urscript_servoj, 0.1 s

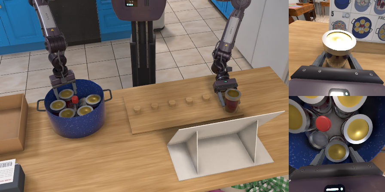R joints 100 53 -124 88 -64 7 -86, 503 -341 106, 0 0 -100, 52 -86 0, 78. L joints 55 76 -123 96 44 -32 -90, 484 471 49, 86 23 -45, 26 -97 0, 70. Torso joints 848. Base. Camera 1666 139 1115, -75 -6 -66, -6 100 -3
servoj([1.7477, 0.9215, -2.1679, 1.5389, -1.1117, 0.1221, -1.4986]) # right
rq_move(75) # right
servoj([0.9679, 1.3341, -2.1511, 1.6833, 0.7634, -0.5524, -1.5700]) # left
rq_move(92) # left
set_torso([0.848])
set_base([0.000, 0.000, 0.0000])

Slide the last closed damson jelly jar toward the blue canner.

servoj([1.7701, 0.9311, -2.1616, 1.5511, -1.1356, 0.1290, -1.4993]) # right
servoj([0.9689, 1.3271, -2.1443, 1.7050, 0.7656, -0.5769, -1.5889]) # left
rq_move(127) # left
